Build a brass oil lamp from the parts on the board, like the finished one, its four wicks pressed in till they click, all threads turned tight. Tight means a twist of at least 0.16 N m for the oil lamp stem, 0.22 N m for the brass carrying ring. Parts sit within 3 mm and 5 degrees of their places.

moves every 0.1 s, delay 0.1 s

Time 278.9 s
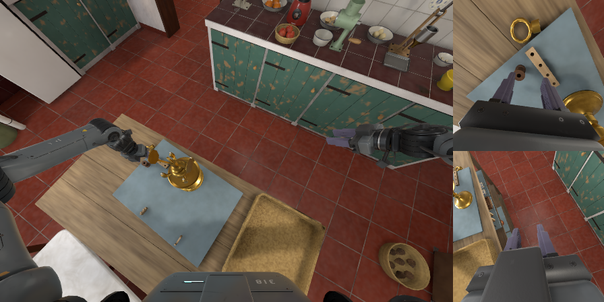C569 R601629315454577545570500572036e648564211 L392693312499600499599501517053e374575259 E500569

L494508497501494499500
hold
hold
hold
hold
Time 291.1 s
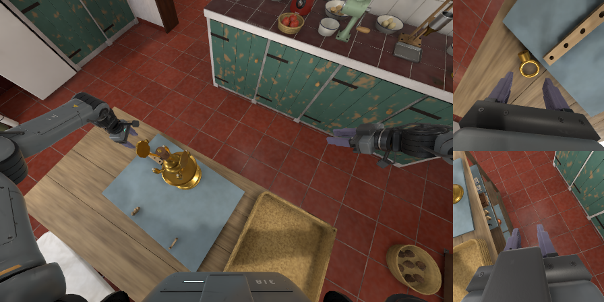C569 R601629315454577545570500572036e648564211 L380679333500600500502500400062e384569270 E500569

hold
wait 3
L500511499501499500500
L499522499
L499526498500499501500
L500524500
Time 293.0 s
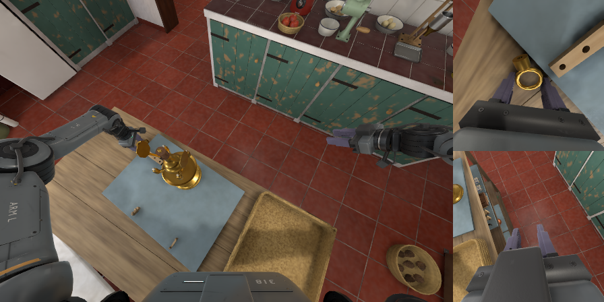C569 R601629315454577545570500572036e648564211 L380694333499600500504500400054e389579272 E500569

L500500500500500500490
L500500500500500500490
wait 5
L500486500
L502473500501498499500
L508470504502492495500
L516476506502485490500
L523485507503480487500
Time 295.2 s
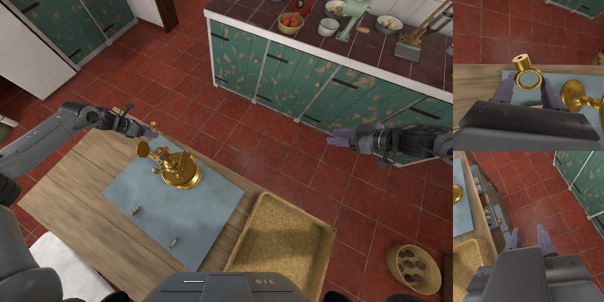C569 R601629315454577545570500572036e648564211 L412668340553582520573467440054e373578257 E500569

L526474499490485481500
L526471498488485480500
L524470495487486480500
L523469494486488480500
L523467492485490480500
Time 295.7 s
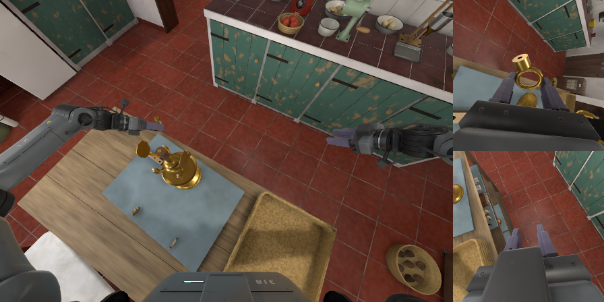C569 R601629315454577545570500572036e648564211 L426653338574563522567431472054e369581251 E500569

L522465490484491480500
L520464489483492481500
L519463487482494481500
L518462485482496481500
L517461482481498481500
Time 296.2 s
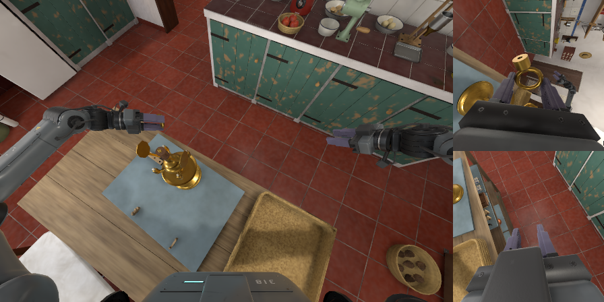C569 R601629315454577545570500572036e648564211 L437633332590539517539408506054e366583244 E500569

L515460480479499482500
L513459478479501483500
L511459476479503484500e494499486
L509459474478505485500
L507459472477506486500
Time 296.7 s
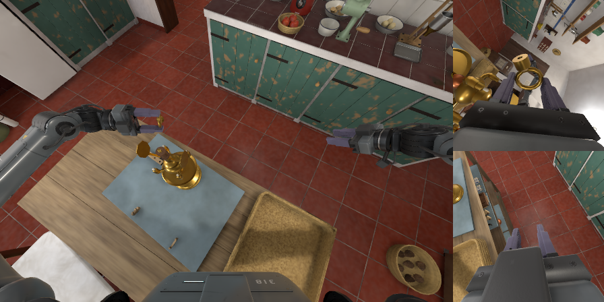C569 R601629315454577545570500572036e648564211 L445611320599514506510410543054e363584237 E500569

L505460468477508488500
L503460466477510489500
L502461464478512491500
L501465463478513492500
L504476463480513494500
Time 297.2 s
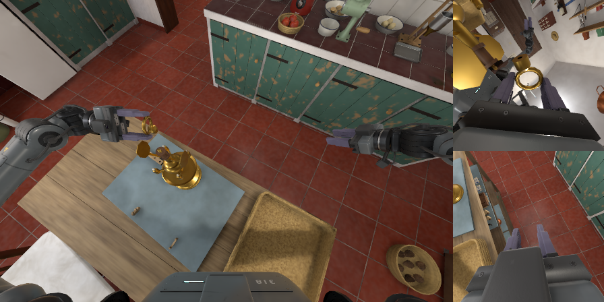C569 R601629315454577545570500572036e648564211 L447589302599492487505435576054e360584228 E500569

L509490467484512497500
L512503480491507498500
L512512492497502499500
L508510498
hold
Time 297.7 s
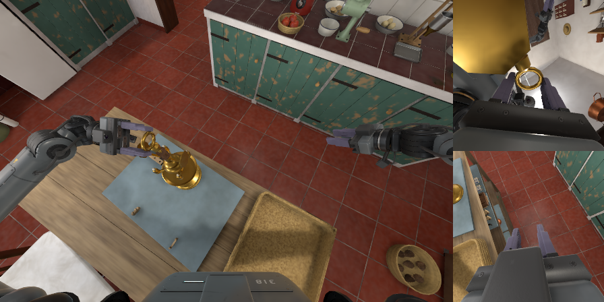C569 R601629315454577545570500572036e648564211 L452588290596484476513451586054e359587223 E500569

hold
hold
L500500500
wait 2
L499502500
L499503501499500500500
L500504501
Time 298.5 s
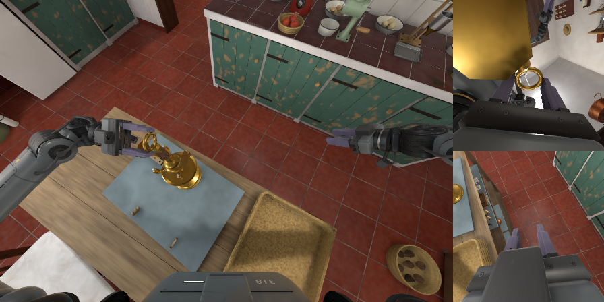C569 R601629315454577545570500572036e648564211 L452589290596484476513451586054e359587223 E500569

L500505500
L500506500
L500505500
L500503500
hold
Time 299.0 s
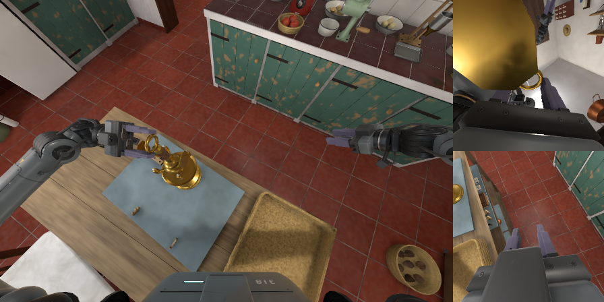C569 R601629315454577545570500572036e648564211 L452592290596484476513452587054e359587224 E500569

hold
hold
L500503500
L500505500
hold
L500502500
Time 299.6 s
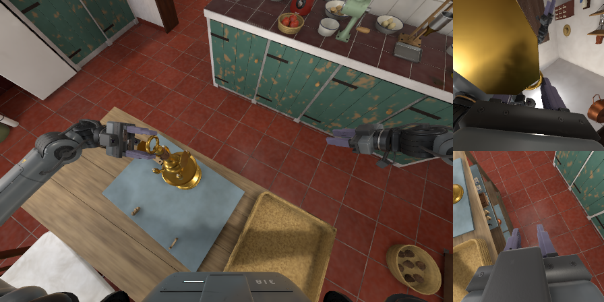C569 R601629315454577545570500572036e648564211 L452593290596484476513451586054e360588224 E500569

hold
hold
L500502500500500500513
hold
hold
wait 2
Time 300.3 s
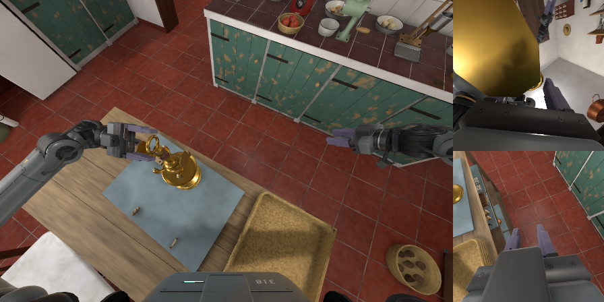C569 R601629315454577545570500572036e648564211 L452593290596483476513452587067e360588224 E500569

hold
hold
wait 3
L485500504
L472501507500500500495
L474500506502501502500
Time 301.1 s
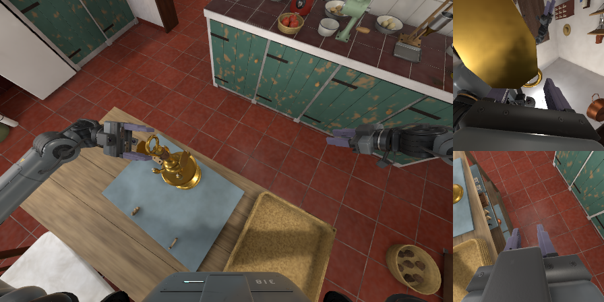C569 R601629315454577545570500572036e648564211 L447593291596484476513451586067e359587224 E500569

L484499503505503504500
L489498502506504504500
L489498502505504504500
L491498501506504505500
L497497499507505505500
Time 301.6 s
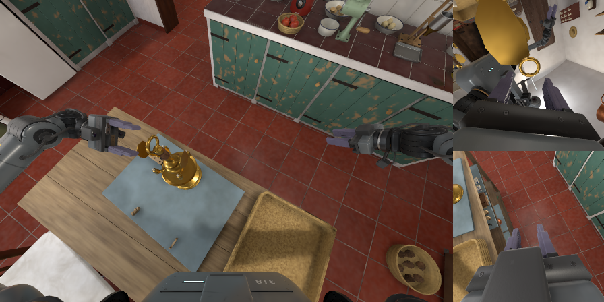C569 R601629315454577545570500572036e648564211 L439593293595492470521445581062e359579228 E500569

L502497499508505506500
L504497498508505506500
L504497498508506506500
L504497498508506507500
L505495498510507508500
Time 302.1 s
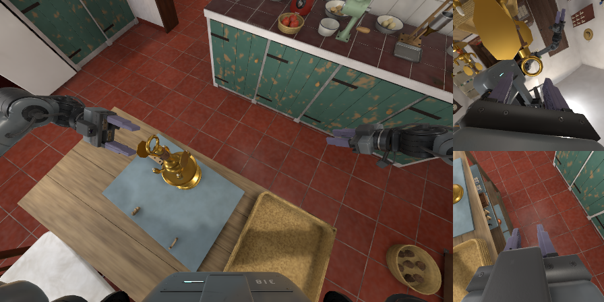C569 R600629315454577545570500572036e648564211 L440591292592507461535437570062e361568237 E500569

L505495497512509509500
L505494497515510511500
L506494497517511513500
L506493497519513514500e520450512
L506493498520514514500e522447507
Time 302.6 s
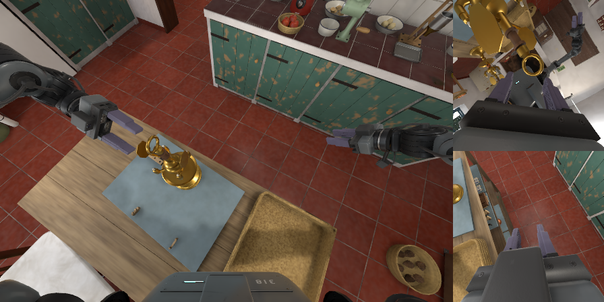C569 R600629315454577545570500572036e648564211 L442589291579537451559432544062e367549247 E500569

L505492499520513515500e521453502
L505493499519513515500
L505492499519513515500
L505492499519513515500
L505492500520513514500
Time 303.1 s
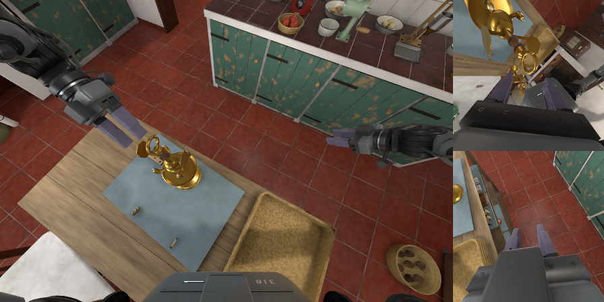C569 R601629315454577545570500572036e648564211 L445585290551573455582443502062e379525249 E500569

L505494501520513514500
L506496502519513514500
L507498502519513515500
L507501502519513514500
L506504502518512513500e513483492
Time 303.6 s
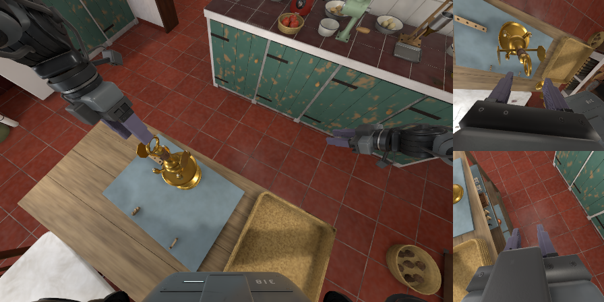C569 R601629315454577545570500572036e648564211 L448582291518596479590475464062e387512245 E500569

L506505502516510512500
L505504501512508509500
L503503501508505505500
hold
hold
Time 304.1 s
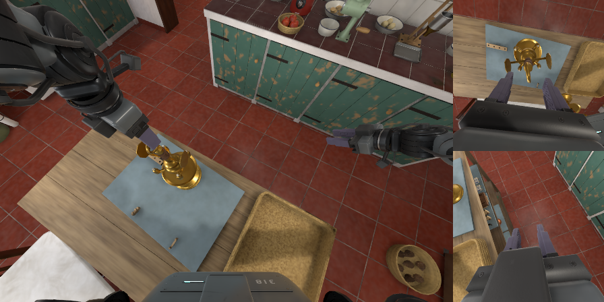C569 R601629315454577545570500572036e648564211 L451584291500600500585500447062e393506243 E500569

L500500500500500500500
hold
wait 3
L500510499
L500520499
L500521500
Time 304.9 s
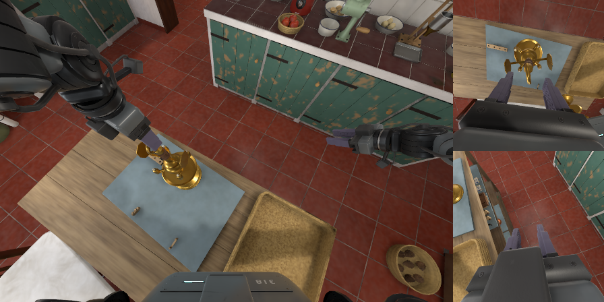C569 R601629315454577545570500572036e648564211 L451587291500600500585500447062e392506243 E500569

L500516500500500500460
L500510500500500500460
L500503500500500500460
hold
hold
L500500500
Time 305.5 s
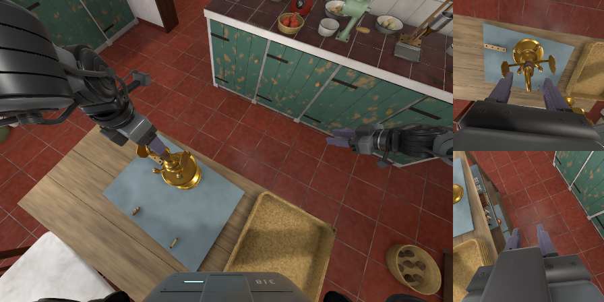C569 R601629315454577545570500572036e648564211 L451593291500600500585500447062e391509246 E500569

hold
L500500500500500500460
L500500500500500500460
hold
hold
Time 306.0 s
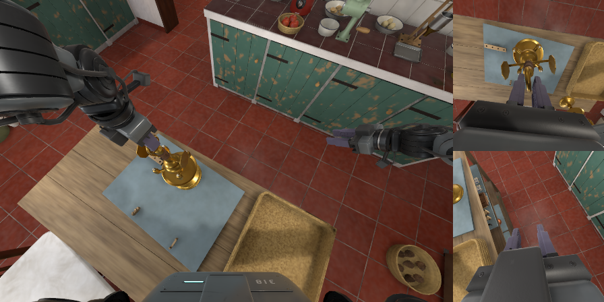C569 R600629315454577545570500572036e648564211 L451593291500600500585500447013e391509246 E500569

hold
L500500500500504500500
L500500500500525500500e503496497
L500500500500547500500
L500500500500557500500
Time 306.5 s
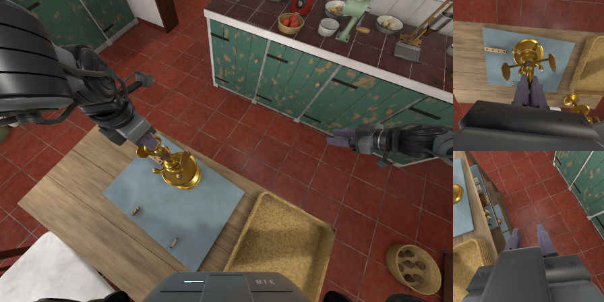C569 R600629315454577545570500572036e648564211 L450593291500600500576500435009e392508246 E500569

L500500500500559500500e499502503
L501500500500559500500
L500500500500559500500
L500500500500559500500
L501500500500555500540e499502501
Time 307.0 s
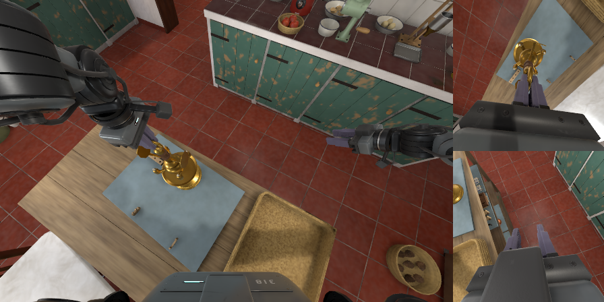C569 R600629315454577545570500572036e648564211 L450594291500600500476500403009e392508246 E500569

L501500499500534500540
L500500499500511500540
L500500499500499500540
L500500500500492500540
L500500501500473500527
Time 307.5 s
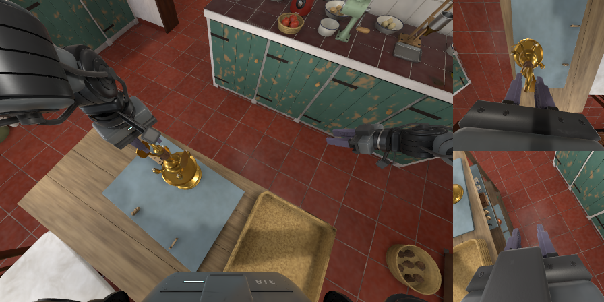C569 R601629315454577545570500572036e648564211 L451593291500600500432500427035e392508246 E500569

L500500501500453500500
L500500500500445500500
L500500499500444500500e498504502
L500500499500443500500
L500500500500443500500
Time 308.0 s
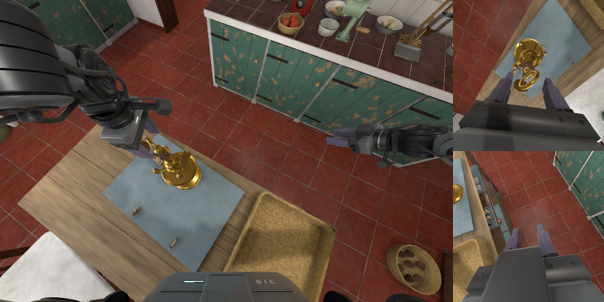C569 R601629315454577545570500572036e648564211 L451593291500600500506500400062e390511248 E500569

L500500501500443500500e500499501
L500500500500443500500e503493496
L500500499500443500500
L500500500500444500460e499503501
L500500501500443500460
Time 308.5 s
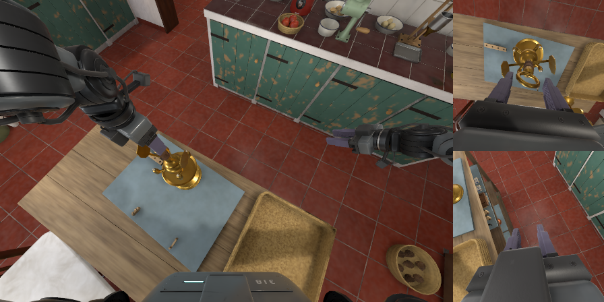C569 R601629315454577545570500572036e648564211 L451594291500600500591500458062e390511248 E500569

L500500500500447500460e502496498
L500500500500465500500
L500500500500484500500e502496497
L500500500500494500460
L500500500500502500467
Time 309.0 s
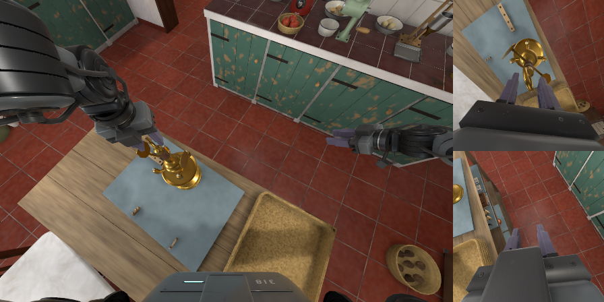C569 R601629315454577545570500572036e648564211 L451594291500600500595500532033e390511248 E500569

L500500500500525500500
L500500500500547500500
L500500500500557500500
L500500500500559500500
L500500500500560500500
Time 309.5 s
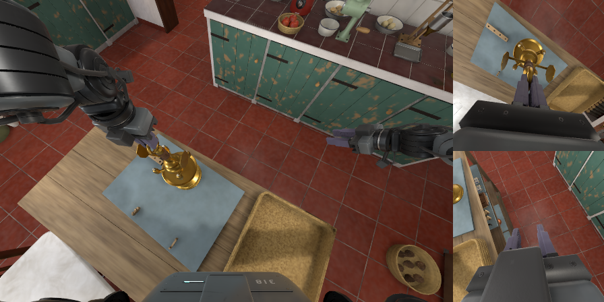C569 R601629315454577545570500572036e648564211 L451593291500600500597500476009e391510247 E500569

L500500500500560500500e504494495
L500500500500559500500
L500500500500559500500
L500500500500559500500
L500500500500559500500e498502502
